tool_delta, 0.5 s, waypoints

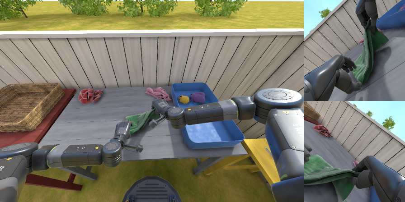R 16 487 402, -18 91 38, -40 -42 81, 3, tips 15 35 125, 21 53 126, 2 54 127, -12 47 122, -27 49 109. L -133 560 305, 2 91 41, -1 41 -91, 45, tips 15 -17 124, 21 -77 125, 4 -77 125, -12 -77 122, -28 -79 109. Base. Head 0 43. Camera 1386, 0 71 70, 100 0 0

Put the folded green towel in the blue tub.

R500500500500500500497t505539480i497476489m503487493r500499500l500500500 L500504495500500500499t500500500i500499500m500500500r500500500l500500500
